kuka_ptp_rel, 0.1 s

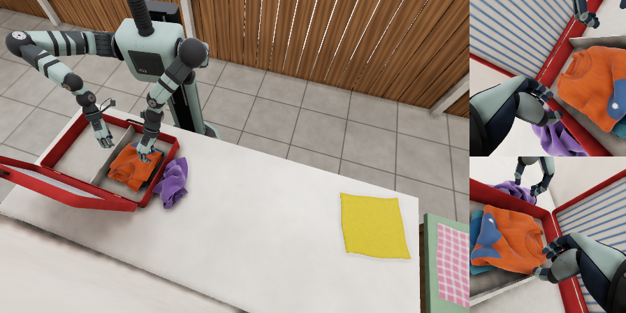R joints 125 42 53 130 42 18 -37, 443 -117 155, 0 1 -100, 88 48 0, 30, tips 13 18 104, 18 61 105, 4 60 105, -10 61 102. L joints 135 17 36 121 25 14 -21, 479 71 154, 0 0 -100, -91 41 0, 30, tips 13 -18 104, 17 -61 105, 3 -61 105, -11 -61 102. Torso joints 727. Base. Camera 933 532 1082, -48 -9 -87, -17 99 0

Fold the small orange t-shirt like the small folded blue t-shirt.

R: PTP_REL {A1 -1.48, A2 -2.26, A3 -0.41, A4 -1.83, A5 0.60, A6 1.81, A7 3.52}
R: GRIP(30.6)
L: PTP_REL {A1 -2.09, A2 -1.35, A3 -0.10, A4 -2.70, A5 -0.37, A6 -0.03, A7 -0.09}
L: GRIP(30.1)
